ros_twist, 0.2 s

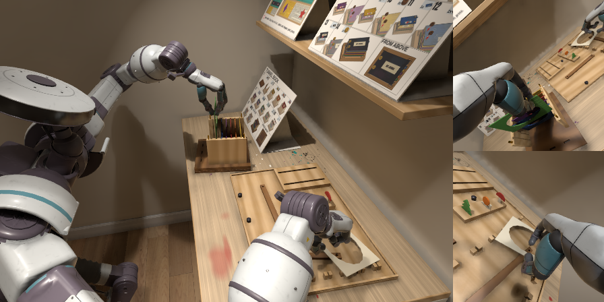R 839 -210 54, 4 2 -100, 96 27 4, 11, tips 24 36 134, 26 80 136, 9 54 93. L 599 335 257, 10 1 -100, -98 19 -9, 0, tips 22 -46 152, 29 -64 154, 6 -64 154. Base. Camera 501 -715 746, 11 83 -54, 99 -16 -5

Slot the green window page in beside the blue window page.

right_twist: {linear: {x: 0.000, y: 0.000, z: 0.000}, angular: {x: 0.00, y: 0.00, z: 0.00}}
right_gripper: {position: 0.011}
right_thumb: {thumb_x: 0.000, thumb_y: 0.000, thumb_z: 0.000}
right_index: {index_x: 0.000, index_y: 0.000, index_z: 0.000}
right_middle: {middle_x: 0.000, middle_y: 0.000, middle_z: 0.000}
left_twist: {linear: {x: 0.002, y: -0.001, z: -0.022}, angular: {x: 0.00, y: 0.00, z: 0.00}}
left_gripper: {position: 0.000}
left_thumb: {thumb_x: 0.000, thumb_y: 0.000, thumb_z: 0.000}
left_index: {index_x: 0.000, index_y: 0.000, index_z: 0.000}
left_middle: {middle_x: 0.000, middle_y: 0.000, middle_z: 0.000}
cmd_vel: {linear: {x: 0.000, y: 0.000}, angular: {z: 0.00}}
